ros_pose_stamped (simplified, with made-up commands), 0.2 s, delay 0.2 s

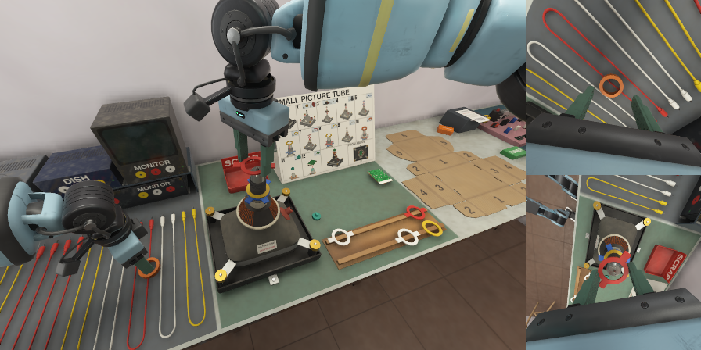R 491 15 303, 0 0 -100, 69 73 0, 51. L 413 300 60, 0 1 -100, 67 74 1, 67. Base. Head 0 44. Camera 195 0 556, 72 0 -70, -1 -100 0
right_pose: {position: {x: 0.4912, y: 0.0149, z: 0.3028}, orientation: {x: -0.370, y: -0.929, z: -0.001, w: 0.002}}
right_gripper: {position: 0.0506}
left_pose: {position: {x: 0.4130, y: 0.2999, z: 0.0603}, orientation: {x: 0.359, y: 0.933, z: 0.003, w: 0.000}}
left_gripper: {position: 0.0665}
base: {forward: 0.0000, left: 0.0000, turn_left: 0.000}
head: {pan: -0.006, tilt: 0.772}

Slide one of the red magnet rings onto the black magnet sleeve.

right_pose: {position: {x: 0.4976, y: 0.0088, z: 0.2638}, orientation: {x: -0.374, y: -0.927, z: 0.003, w: 0.001}}
right_gripper: {position: 0.0391}
left_pose: {position: {x: 0.4134, y: 0.2995, z: 0.0600}, orientation: {x: 0.360, y: 0.933, z: 0.003, w: 0.000}}
base: {forward: 0.0000, left: -0.0001, turn_left: 0.000}
